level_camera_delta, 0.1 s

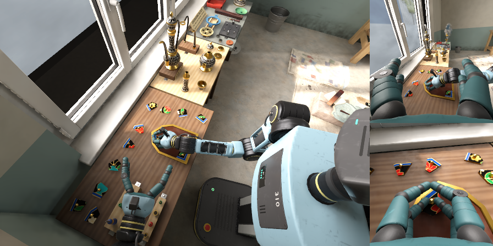R -97 822 380, -68 60 43, 53 -1 85, 0, tips 19 -8 130, 19 6 130, -19 13 132, -19 -11 132. L -83 530 143, 13 7 99, 99 8 -14, 112, tips 19 66 131, 19 -66 131, -19 -66 131, -19 66 131. Base. Camera 869, 5 87 49, 100 -6 0

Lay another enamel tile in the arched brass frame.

R500504499499499500500t500502499i500496499m500493498r500507497 L500500500500500500500
